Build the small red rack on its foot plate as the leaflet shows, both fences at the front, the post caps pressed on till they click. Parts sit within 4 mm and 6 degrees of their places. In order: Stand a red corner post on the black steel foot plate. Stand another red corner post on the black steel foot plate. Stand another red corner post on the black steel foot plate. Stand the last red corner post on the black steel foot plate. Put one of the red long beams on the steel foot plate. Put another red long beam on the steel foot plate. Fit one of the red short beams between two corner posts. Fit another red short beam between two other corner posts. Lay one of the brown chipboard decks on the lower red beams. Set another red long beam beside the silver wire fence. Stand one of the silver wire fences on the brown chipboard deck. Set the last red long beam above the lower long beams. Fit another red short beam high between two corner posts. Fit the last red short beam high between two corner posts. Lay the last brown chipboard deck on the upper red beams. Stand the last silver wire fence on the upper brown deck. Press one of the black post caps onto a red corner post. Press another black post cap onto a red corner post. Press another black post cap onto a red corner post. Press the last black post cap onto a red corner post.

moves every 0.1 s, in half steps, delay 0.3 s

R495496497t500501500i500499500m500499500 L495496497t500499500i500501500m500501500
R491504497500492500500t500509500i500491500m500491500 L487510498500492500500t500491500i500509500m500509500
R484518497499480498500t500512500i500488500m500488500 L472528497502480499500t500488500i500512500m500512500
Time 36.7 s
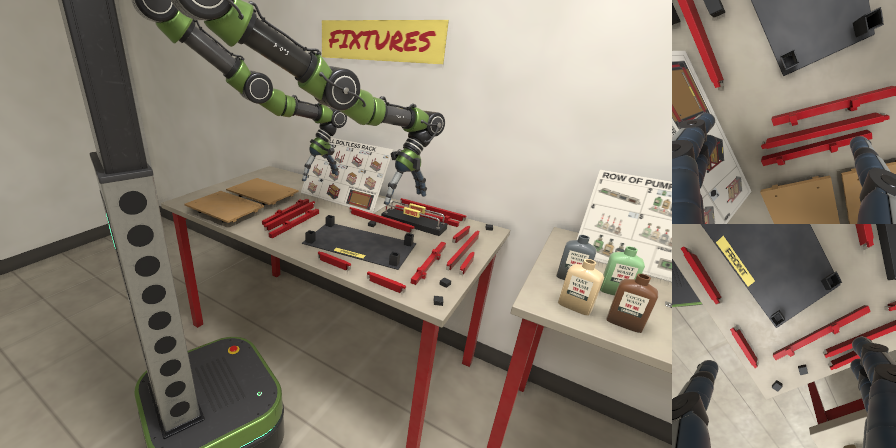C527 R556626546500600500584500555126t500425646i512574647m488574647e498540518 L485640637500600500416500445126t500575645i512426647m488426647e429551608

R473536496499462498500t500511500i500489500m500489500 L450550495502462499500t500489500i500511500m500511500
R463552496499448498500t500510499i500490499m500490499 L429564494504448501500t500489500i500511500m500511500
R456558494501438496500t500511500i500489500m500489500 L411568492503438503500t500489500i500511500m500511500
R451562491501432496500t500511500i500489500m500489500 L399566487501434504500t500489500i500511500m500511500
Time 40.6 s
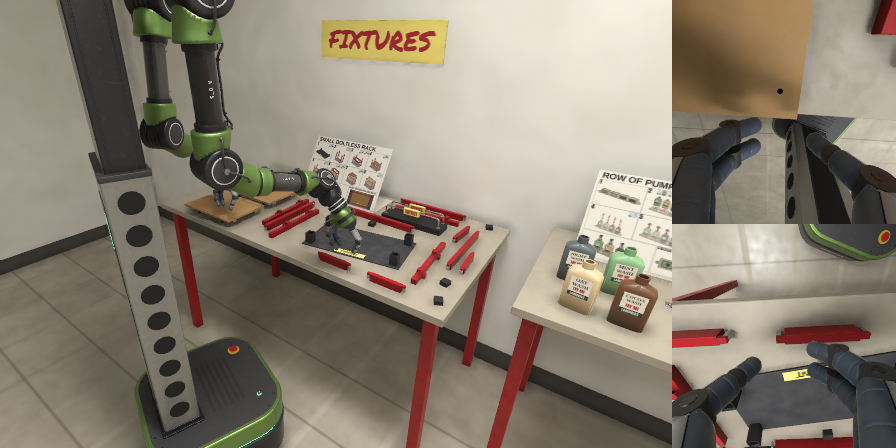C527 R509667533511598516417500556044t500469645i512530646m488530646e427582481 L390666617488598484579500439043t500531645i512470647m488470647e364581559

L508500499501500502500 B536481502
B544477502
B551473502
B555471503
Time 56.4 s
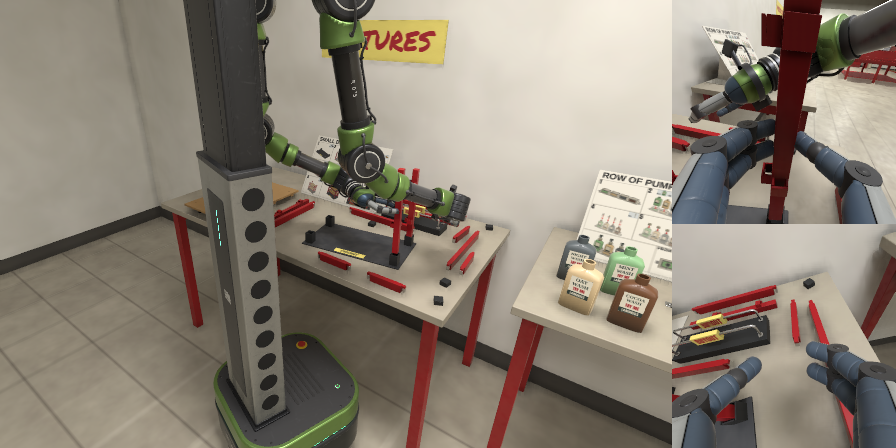C527 R599653565542560568577517438043t500469645i512530646m488529646e516581495 L550638546588519456455500411014t500516645i512486646m488486646e436582582

L496514501
L498514501
L498514501
L498512501
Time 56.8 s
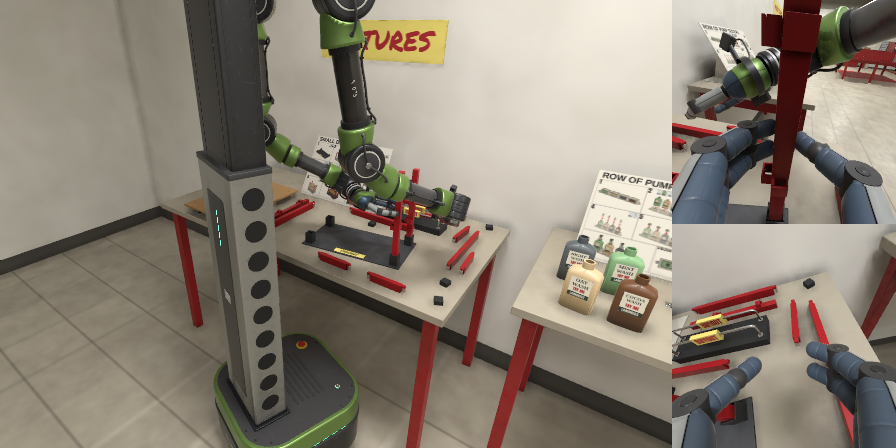C527 R599653565542560568577517438043t500469645i512530646m488529646e516581495 L550641546587519455454500411014t500516645i512486646m488486646e438582582

L497514499
L497514499
L497514499
L498514501
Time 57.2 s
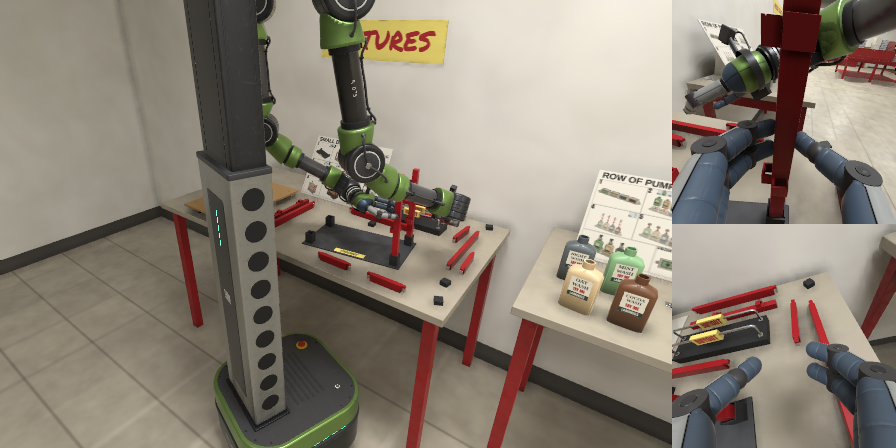C527 R599653565542560568577517438043t500469645i512530646m488529646e516581495 L550643546587519455454500411014t500516645i512486646m488486646e439582582

L498514501
L498514501
L498512501
L497514499
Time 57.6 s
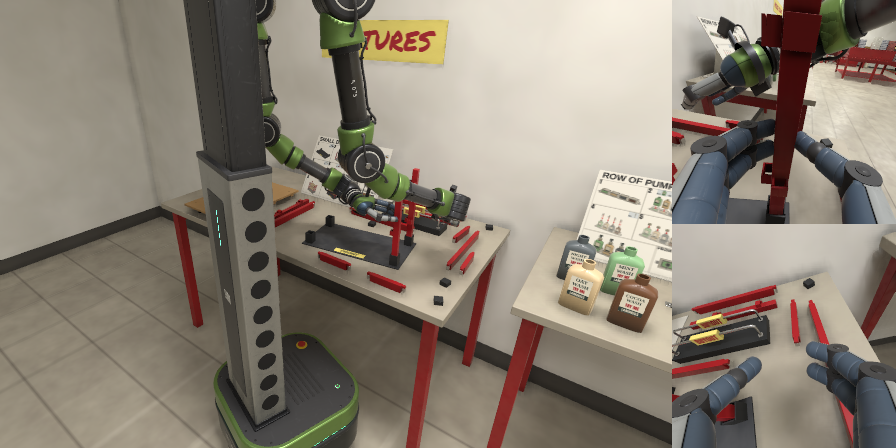C527 R599653565542560568577517438043t500469645i512530646m488529646e516581495 L550646546587519455454500411014t500516645i512486646m488486646e441582582

L497514499
L497514499
L498514501t500475488i500521490m500522489
L498512501
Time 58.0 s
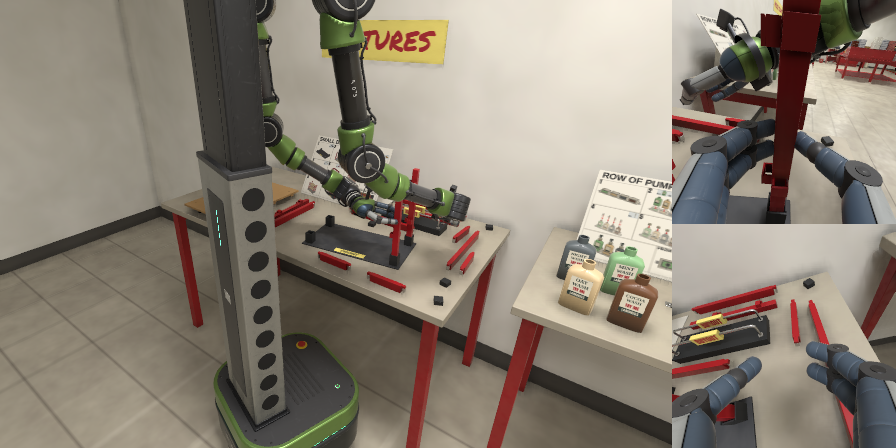C527 R599653565542560568577517438043t500469645i512530646m488529646e516581495 L550648546587519455454500411014t500516645i512486646m488486646e443582583

hold
hold
L498498501
hold
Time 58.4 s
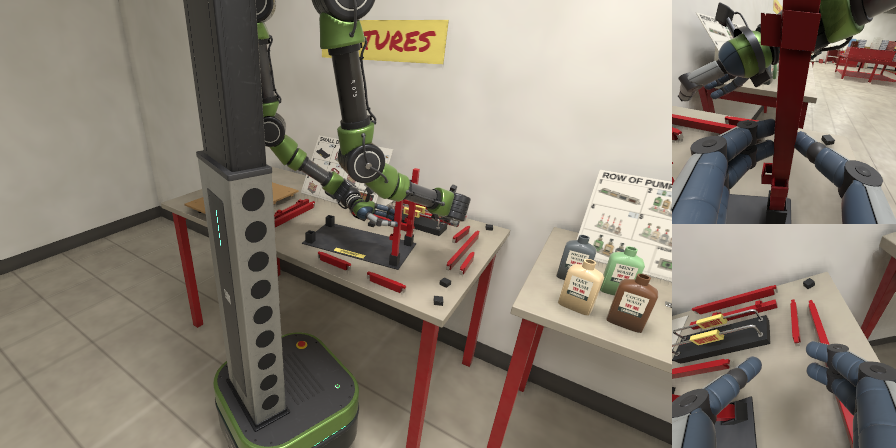C527 R598653565542560568577517438043t500469645i512530646m488529646e516581495 L550650546587518455454500411014t500516645i512486646m488486646e445582583

hold
hold
hold
hold
